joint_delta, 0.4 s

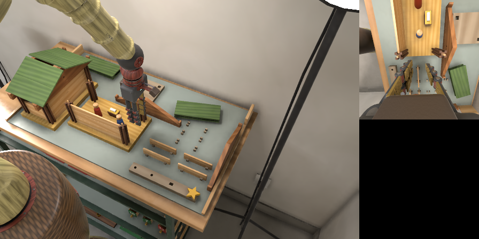R joints -3 15 40 97 2 28 -105, 533 36 157, 1 2 -100, 96 28 1, 39. Torso joints 378. Base. Camera 95 -572 1025, 47 43 -77, 68 -73 0

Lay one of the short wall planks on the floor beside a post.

R584583516441488463426500 B500500500
